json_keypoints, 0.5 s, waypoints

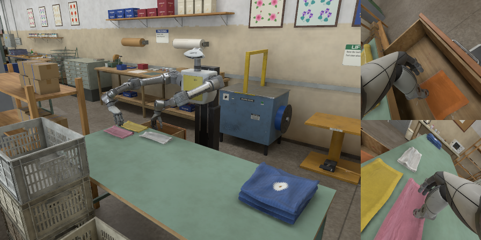R 726 -301 885, 0 2 -100, 6 100 2, 51, tips 13 17 134, 25 84 135, 6 84 135, -11 85 131. L 384 -184 768, 1 37 -93, 0 93 37, 53, tips 13 -16 134, 25 -85 135, 6 -85 135, -11 -86 131. Base. Camera 1885 1365 1600, -71 -62 -33, -65 76 -1
{"right": {"points": [726.1, -304.2, 1005.2, 724.0, -336.9, 884.4, 728.4, -265.8, 886.1], "thumb": [13.1, 17.0, 133.9], "index": [24.6, 84.5, 135.4], "middle": [6.4, 84.4, 135.3], "ring": [-11.2, 84.9, 131.4]}, "left": {"points": [382.1, -228.1, 880.1, 383.7, -150.2, 781.7, 383.4, -218.1, 755.1], "thumb": [12.9, -16.1, 134.2], "index": [24.7, -85.2, 135.2], "middle": [6.4, -85.2, 135.0], "ring": [-11.4, -85.8, 131.2]}, "base": [0.0, 0.0, 0.000]}

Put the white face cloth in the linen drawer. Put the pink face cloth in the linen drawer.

{"right": {"points": [729.9, -305.7, 997.2, 729.3, -338.1, 876.3, 731.8, -266.8, 878.2], "thumb": [13.3, 16.8, 133.9], "index": [24.6, 84.6, 135.5], "ring": [-11.2, 85.1, 131.4]}, "left": {"points": [406.1, -170.5, 966.6, 407.0, -105.3, 859.5, 407.0, -175.9, 841.3], "thumb": [12.8, -15.9, 134.4], "middle": [6.4, -85.1, 134.9], "ring": [-11.3, -86.0, 131.2]}, "base": [-0.2, 0.0, 0.000]}
